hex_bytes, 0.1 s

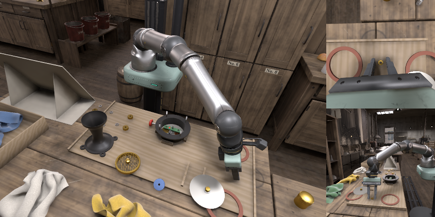R 296 585 394, 36 93 -10, -27 0 -96, 30. Camera 610, 4 62 78, 100 -6 0

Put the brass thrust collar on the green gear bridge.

7FE7FF805800800800FF1
